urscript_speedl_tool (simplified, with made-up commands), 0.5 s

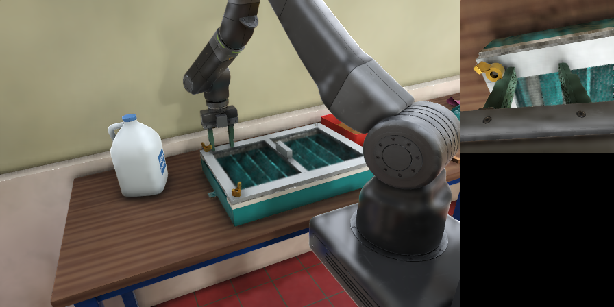R -68 441 941, 0 100 0, 97 1 25, 52. Base. Camera 533, -4 45 89, 100 9 0

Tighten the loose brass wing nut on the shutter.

speedl(in_tool([-0.022, -0.073, 0.002, -0.01, 0.01, 0.18]), a=5)
rq_move(135)
set_base([0.000, 0.000, 0.000])
